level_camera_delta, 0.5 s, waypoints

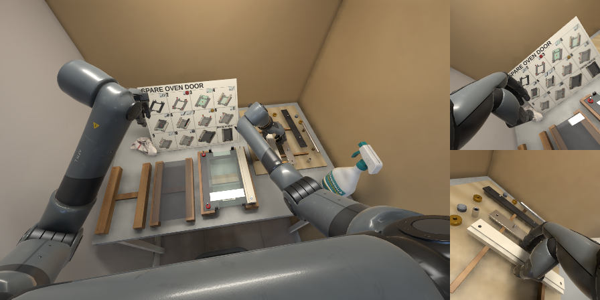R 223 649 519, 0 100 0, 99 0 14, 44, tips 16 16 124, 26 76 125, 6 77 125, -15 77 121. L -259 392 397, 0 100 0, 14 0 -99, 20, tips 17 -29 123, 25 -65 125, 6 -65 125, -13 -40 67. Base. Camera 669, 0 82 57, 100 0 0

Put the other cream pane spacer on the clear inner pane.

R500508499500500500490t500506500i500495500m500495500r501494499 L500500500500500500501t500499500i500500500r500500500 B500500500
